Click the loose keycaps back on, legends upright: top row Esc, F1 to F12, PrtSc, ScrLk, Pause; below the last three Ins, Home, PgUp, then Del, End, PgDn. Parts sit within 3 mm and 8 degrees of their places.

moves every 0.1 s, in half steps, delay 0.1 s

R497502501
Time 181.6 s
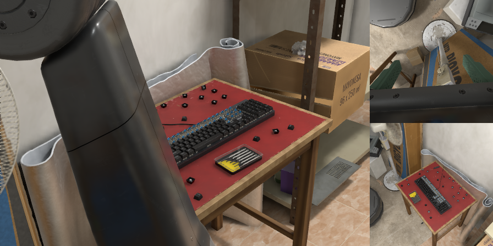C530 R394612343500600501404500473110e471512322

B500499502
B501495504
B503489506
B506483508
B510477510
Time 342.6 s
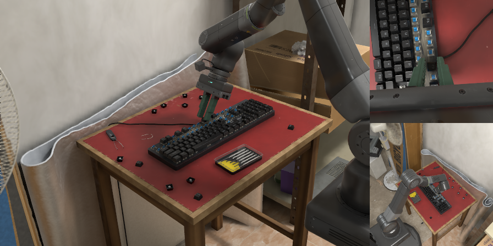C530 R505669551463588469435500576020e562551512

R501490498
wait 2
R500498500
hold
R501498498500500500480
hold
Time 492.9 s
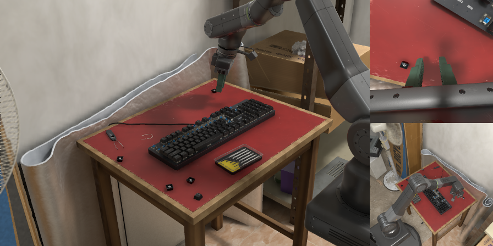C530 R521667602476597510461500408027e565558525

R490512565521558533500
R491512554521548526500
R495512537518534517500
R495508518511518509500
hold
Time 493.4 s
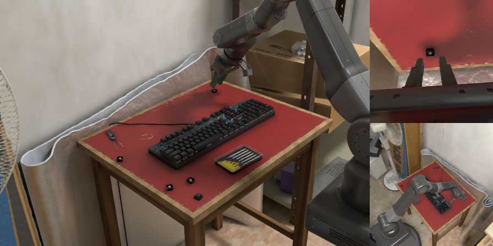C530 R518671617464585538426500432027e564561528

hold
hold
R501498498
R501498498
R499498497
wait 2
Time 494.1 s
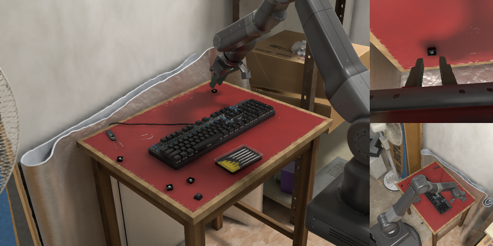C530 R518671617464585539426500433027e564561527

hold
R501510496500502500500
R501522496
R499526497
R499520497
R499512497500502500500
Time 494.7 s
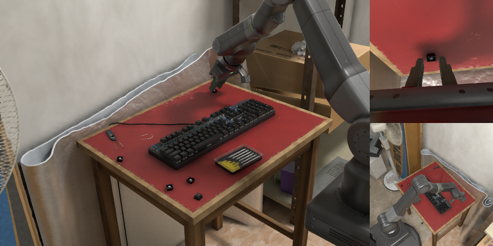C530 R518675617464585540425500434027e563563529

hold
R501498498
hold
R501498498501500498488
hold
hold
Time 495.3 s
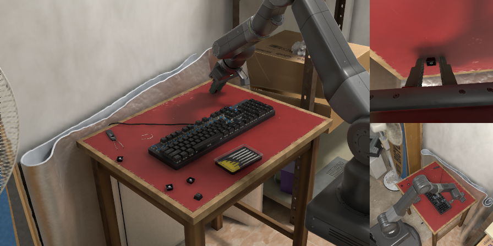C530 R518676616465585540425500434027e562563529

hold
R501496498500498500500
R500492493495492497500
R501488484488486489500
R503488471478472476500
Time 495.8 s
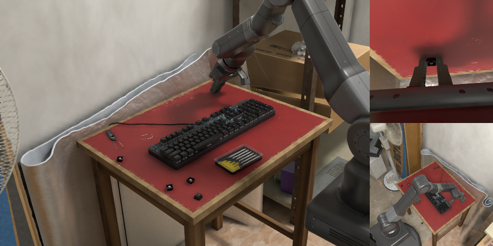C530 R518676616466587536427500431018e563563529

R500490460471460464500
R500492452468454457500
R502494451471452454500
R503496452475452450500
R503498452479452448500
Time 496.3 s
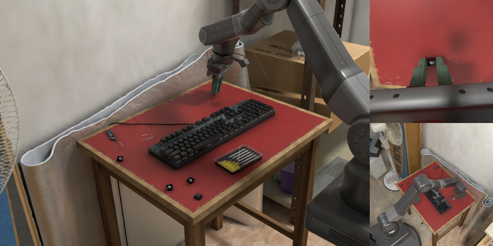C530 R518674605492600504458500409018e556568530

R503500449485452447500
R502500451489454447500
R503500452495454446500
R505502453498454446500
R504506455503456449500
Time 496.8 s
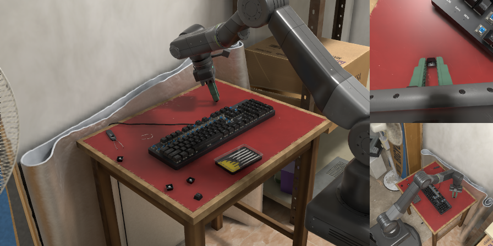C530 R519674594536593499497501400018e544575526

R502510461505462456500
R502510475506476473500
R502510489503490488500
hold
hold
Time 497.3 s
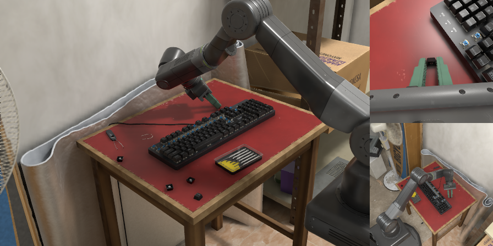C530 R519675586563576517525501403018e534580519

hold
R501498498500500500500
hold
hold
hold
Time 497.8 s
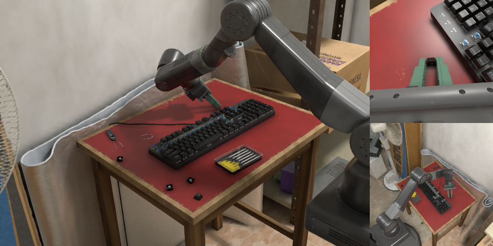C530 R519675585563576517525500403018e533580519

R502500501499500502509
hold
hold
hold
hold
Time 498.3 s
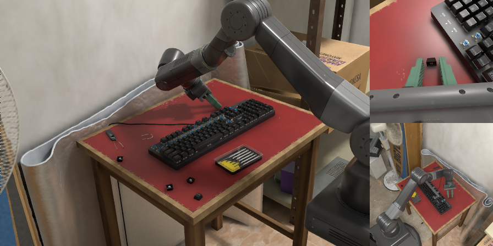C530 R519676586563576516525500403027e534580520

R501498498497502512500
R502496497494502527500
R506494499489500546500
R503492499486500560500
R502492501483500568500
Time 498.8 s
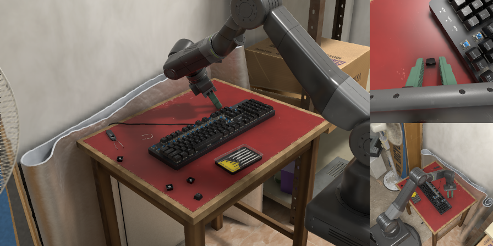C530 R519675586537593510525500403027e544569519

R501494498481500572500
R501496498481500572500
R500496500482500570500
R500500500482500570500
R502502501482500570500
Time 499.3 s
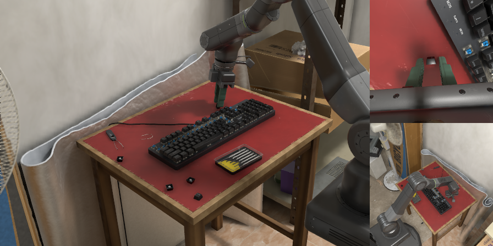C530 R519675585473596493525500403027e564558524

R502504501486500558500
R500506500490498541500
R499504497494498523500
R499500497496500509500
hold
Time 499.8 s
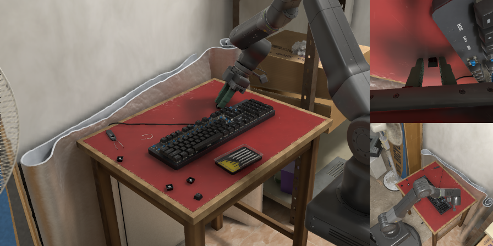C530 R519676586444581486525500403027e572560531

R501500498
hold
hold
R499498497500500500489
hold
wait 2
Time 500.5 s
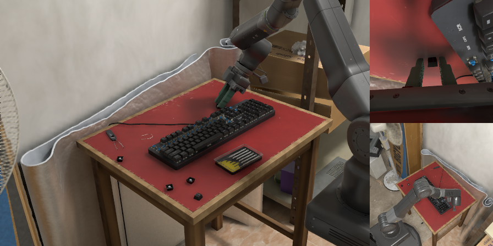C530 R519676586444581485525500403026e572560532

R501500498
hold
R501498498502500497500
R501492498503500488500
R499488497507500476500
R498490496512500457500
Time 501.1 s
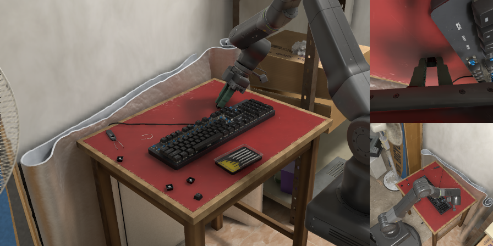C530 R520675586449585486525500403018e570559529

R499492494515500441500
R499494497518500433500
R498496499518500430500
R498498499518500430500
R501500498519500431500
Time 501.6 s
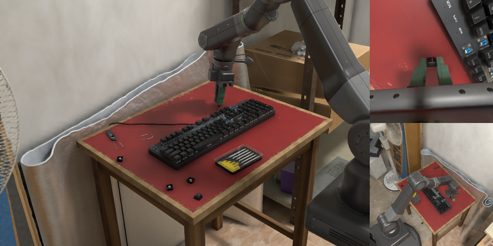C530 R519674586501600500525499403018e554561520

R501500498519500431500
R501502498519500431500
R501506498517500435500
R501510498513500444500
R503510499510500463500
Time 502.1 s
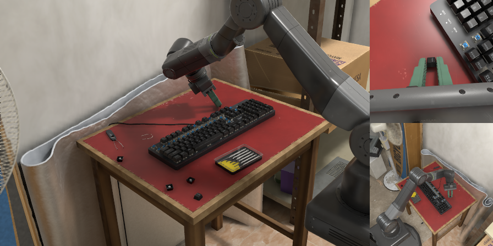C530 R519674586554583514525500403018e537575519

R503508499505500482500
hold
hold
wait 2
R501500498500500500509
hold
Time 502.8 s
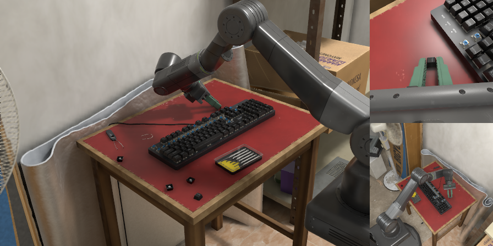C530 R519676586568571518525500403018e531583520

hold
R503500499
hold
hold
hold
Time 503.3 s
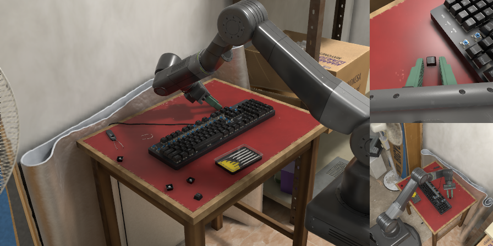C530 R519676586568571518525500403027e531583520

hold
R507498500496500514500
R512498503492500531500
R517498504492502538500
R513498502491502535500
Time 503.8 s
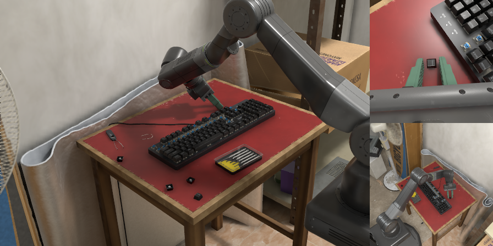C530 R521676586555583514525500403027e538575520

R507498500496502521500
hold
R501498498499500502500
hold
hold
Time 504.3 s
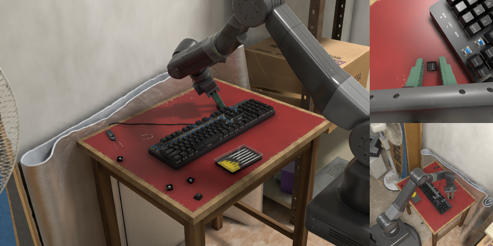C530 R522676586546588511524500403027e541572520

R500500500500500500486
hold
hold
hold
R503496499
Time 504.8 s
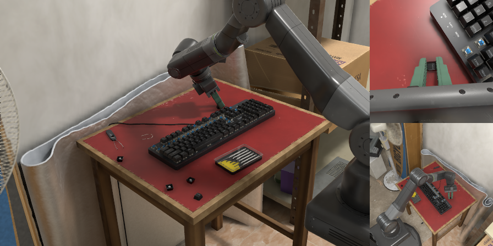C530 R522676586546588511524500403016e541572520

R503492499
R501484498500502500500
R501476496500514500500
R503472492500530500500
R507470490500550500500
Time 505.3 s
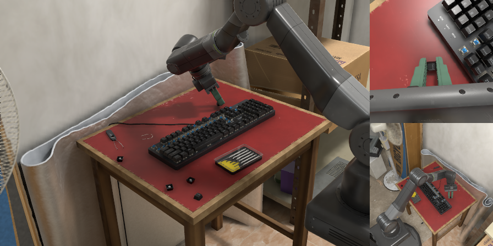C530 R522672586547588506513500401016e542571520

R506470487500564500500
R506472484500570500500
R506476484498572499500
R506482484497572501500
R506484484499572502500
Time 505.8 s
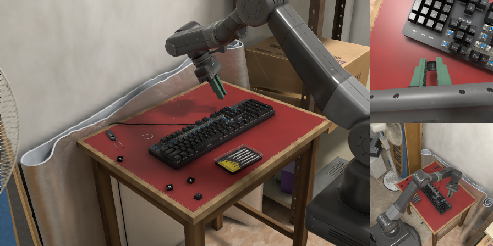C530 R523665582542588477452500412016e545573526

R507484486500572500500
R507486486500572500500
R506490484500572500500
R506490484500572500500
R506490484499572502500
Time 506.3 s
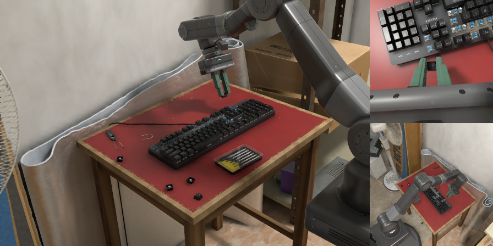C530 R525662578519588457408501461016e553570530

R506492484499570502500
R504494486500570500500
R504498486500572500500
R506500484500572500500
R506500484500572500500
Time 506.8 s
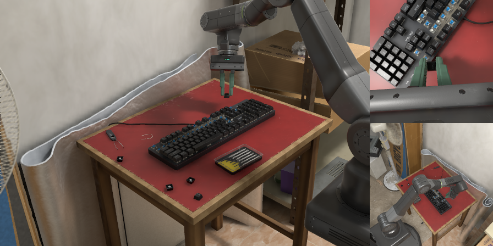C530 R526662575488588454404500526016e564561528

R506506484500572500500
R506512487500568500500
R505518489500552500500
R504520491500536500500
R501512496502518501500
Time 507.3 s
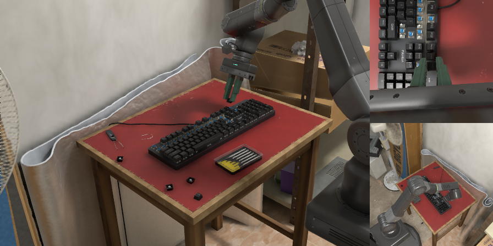C530 R527665572467588466429500570016e571554524

hold
R501498498500500500500
hold
R501500498
R502504497
R502508497
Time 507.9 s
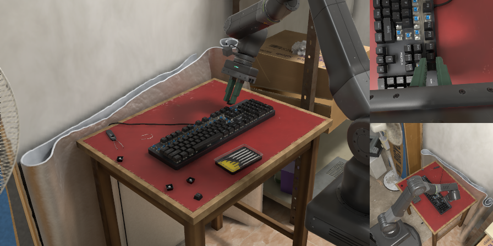C530 R527667571465588468432500574016e572554523

R502510497
R502512497
R501510498
R501506498
hold
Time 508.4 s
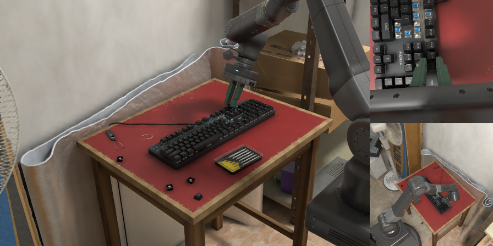C530 R528670571465588468432500573016e571555524

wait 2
R501498498500500500510
R501498498500500500504
R501496498
R499490497
R498488499
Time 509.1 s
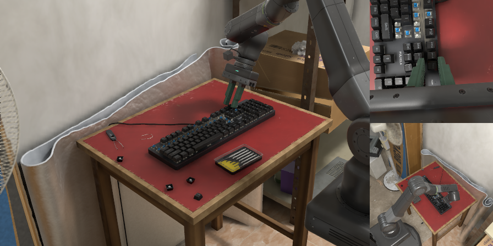C530 R528669571465588468432500574020e571555524

R498486499
R499490497
hold
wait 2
R501498498500500500480
hold
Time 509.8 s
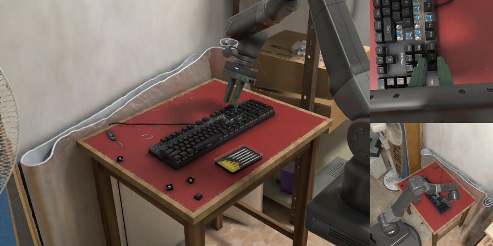C530 R527667571465588468432500574020e571554523

hold
hold
hold
hold
R501502498
R501506498
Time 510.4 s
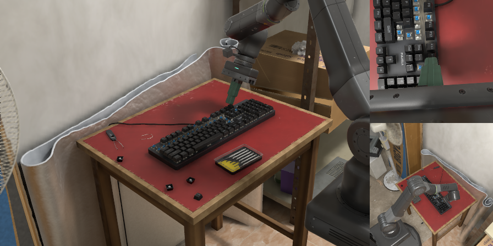C530 R527667571465588468432500574000e571554523

R501512498
R501518498
R501520498
R499520497
R499516497
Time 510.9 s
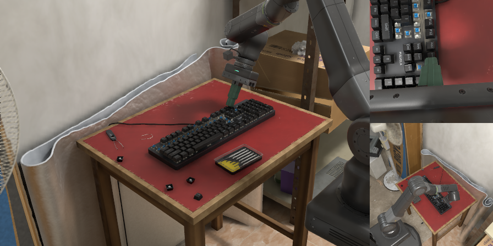C530 R527669571464588468432499573000e571555525

R499506497
R499494497
R499484497
R499480497
R501486498
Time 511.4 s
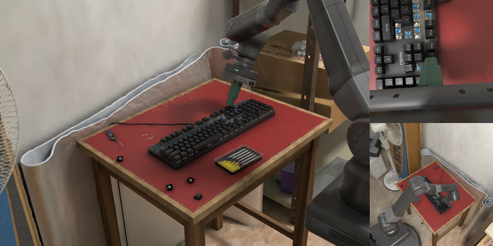C530 R527668571465588468432500574000e571554523

hold
hold
hold
R492492473506498494527
R480486446512496486500
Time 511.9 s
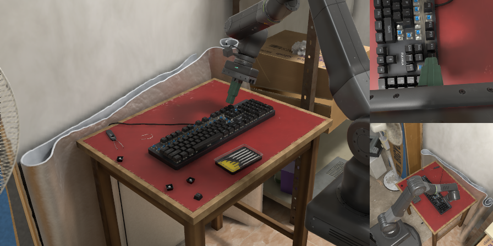C530 R527666569466589469432500573000e571552521

R469482412520494480500
R460486390525494473500
R456490377529494471500
R455496376529494471500
R456500377530494472500
